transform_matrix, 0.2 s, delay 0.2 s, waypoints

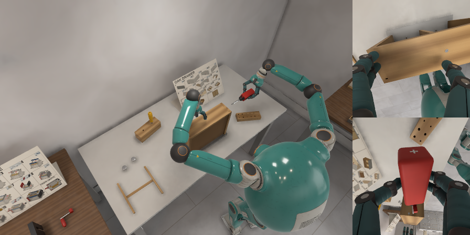R 572 -151 262, -3 42 -91, -95 -30 -11, 35, tips 0 -22 142, 12 30 147, -12 30 148. L 468 295 318, 0 -10 -100, -4 -99 10, 115, tips 0 66 147, 12 -66 148, -12 -66 148. Base. Camera -218 681 1403, 56 -22 -80, -38 -92 -2
right matrix: 0.319 -0.947 -0.027 0.572 -0.855 -0.300 0.423 -0.151 -0.408 -0.112 -0.906 0.262; gripper: 0.035; thumb: 0.000 -0.022 0.142; index: 0.012 0.030 0.147; middle: -0.012 0.030 0.148
left matrix: 0.999 -0.041 0.005 0.468 -0.040 -0.995 -0.095 0.295 0.009 0.095 -0.995 0.318; gripper: 0.115; thumb: 0.000 0.066 0.147; index: 0.012 -0.066 0.148; middle: -0.012 -0.066 0.148
base: 0.000 0.000 0.000

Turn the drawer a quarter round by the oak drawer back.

right matrix: 0.569 -0.802 0.182 0.553 -0.673 -0.326 0.664 -0.182 -0.473 -0.501 -0.725 0.252; gripper: 0.020; thumb: 0.000 0.017 0.119; index: 0.012 -0.009 0.130; middle: -0.012 -0.009 0.131
left matrix: 0.878 -0.479 -0.013 0.471 -0.479 -0.876 -0.064 0.266 0.020 0.063 -0.998 0.323; gripper: 0.102; thumb: 0.000 0.053 0.147; index: 0.012 -0.056 0.149; middle: -0.012 -0.055 0.149
